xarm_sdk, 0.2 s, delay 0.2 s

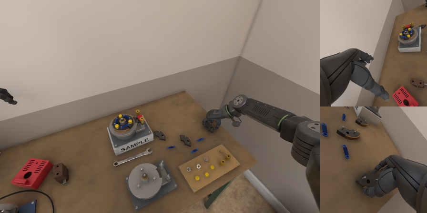R 616 -272 16, 0 0 -100, 45 89 0, 28, tips 13 12 104, 13 66 105, 6 37 54, -8 34 49, -18 34 45. L 422 426 332, 0 0 -100, -95 32 0, 81, tips 13 10 103, 18 -89 104, 3 -90 105, -11 -90 102, -24 -88 86. Base. Camera 137 -2 610, 73 -2 -68, -3 -100 0
right.set_servo_cartesian([615.6, -271.7, 15.9, 180.0, -0.2, 153.2])
right.set_gripper_position(291)
right.move_thumb(12.7, 11.5, 104.4)
right.move_index(12.7, 66.4, 105.4)
right.move_middle(5.8, 37.1, 54.0)
right.move_ring(-8.0, 33.8, 49.0)
right.move_little(-17.9, 33.8, 44.6)
left.set_servo_cartesian([422.1, 425.6, 331.8, -180.0, -0.2, -108.4])
left.set_gripper_position(850)
left.move_thumb(12.7, 10.3, 103.3)
left.move_index(17.7, -89.0, 104.3)
left.move_middle(3.3, -89.5, 105.2)
left.move_ring(-10.5, -90.1, 102.1)
left.move_little(-23.7, -87.9, 85.7)
base.move(0.0, 0.0, 0.0)

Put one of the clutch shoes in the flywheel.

right.set_servo_cartesian([586.7, -240.1, 47.7, 180.0, -0.1, 152.9])
right.set_gripper_position(138)
right.move_thumb(12.9, 24.5, 102.5)
right.move_index(13.8, 53.8, 103.4)
right.move_middle(5.5, 37.6, 53.3)
right.move_ring(-8.0, 34.8, 47.6)
right.move_little(-17.9, 34.6, 42.9)
left.set_servo_cartesian([421.8, 425.5, 331.9, -180.0, -0.2, -108.4])
base.move(0.1, 0.0, 0.0)
